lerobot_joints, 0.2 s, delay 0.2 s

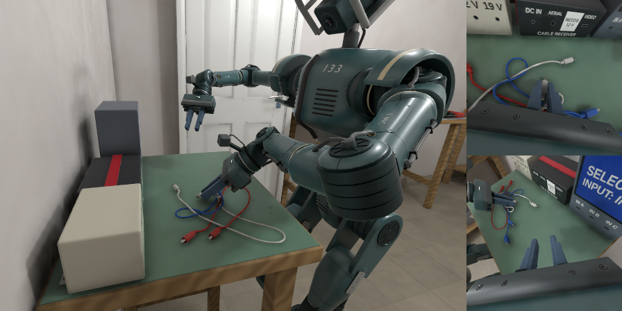R joints 70 88 -73 125 -70 48 -32, 406 -249 1032, 36 61 -71, 86 -50 1, 24. L joints 74 32 -102 129 -161 77 89, 420 28 924, 68 -26 -69, -33 -94 2, 12. Torso joints 417. Base. Camera 559 601 1238, -32 -89 -33, -95 32 5
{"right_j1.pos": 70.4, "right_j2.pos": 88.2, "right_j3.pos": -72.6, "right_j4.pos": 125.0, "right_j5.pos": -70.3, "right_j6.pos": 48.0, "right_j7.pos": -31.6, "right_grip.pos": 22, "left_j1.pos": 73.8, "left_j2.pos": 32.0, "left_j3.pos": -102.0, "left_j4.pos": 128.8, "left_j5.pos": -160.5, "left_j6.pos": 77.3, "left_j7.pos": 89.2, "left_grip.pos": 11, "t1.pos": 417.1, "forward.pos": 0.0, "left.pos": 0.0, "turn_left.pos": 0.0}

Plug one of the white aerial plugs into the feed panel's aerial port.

{"right_j1.pos": 70.4, "right_j2.pos": 88.2, "right_j3.pos": -72.6, "right_j4.pos": 125.0, "right_j5.pos": -70.4, "right_j6.pos": 48.1, "right_j7.pos": -31.5, "right_grip.pos": 22, "left_j1.pos": 76.0, "left_j2.pos": 29.0, "left_j3.pos": -96.2, "left_j4.pos": 131.8, "left_j5.pos": -153.9, "left_j6.pos": 92.0, "left_j7.pos": 95.8, "left_grip.pos": 0, "t1.pos": 416.9, "forward.pos": 0.0, "left.pos": 0.0, "turn_left.pos": 0.0}
